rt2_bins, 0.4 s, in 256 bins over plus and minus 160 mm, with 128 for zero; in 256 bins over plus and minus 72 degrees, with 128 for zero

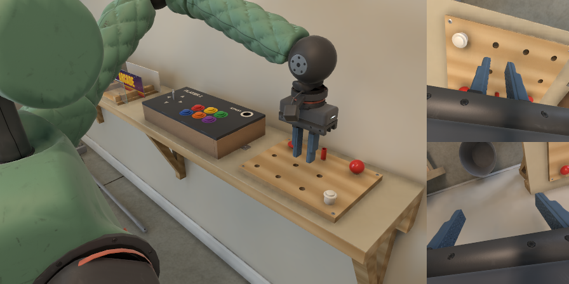R 657 -341 319, 0 0 -100, 0 100 0, 110. L 566 -40 106, 0 1 -100, -7 100 1, 24. Camera 60 -426 491, 50 72 -49, 80 -60 -7

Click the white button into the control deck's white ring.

0 128 128 128 128 128 128 0 129 75 121 128 128 128 199
